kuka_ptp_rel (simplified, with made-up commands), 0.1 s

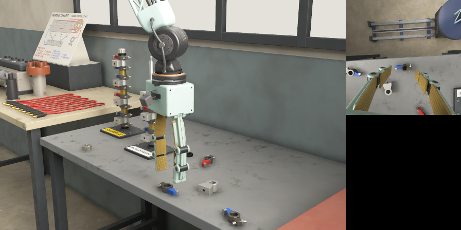R joints 60 55 99 0 26 -48, 430 -698 789, 0 0 -100, 21 98 0, 89. Torso joints 162. Camera -299 -1497 1227, 66 71 -26, 73 -68 -1

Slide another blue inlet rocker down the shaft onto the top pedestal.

PTP_REL {A1 0.00, A2 0.86, A3 -0.18, A4 0.00, A5 -0.66, A6 0.00}
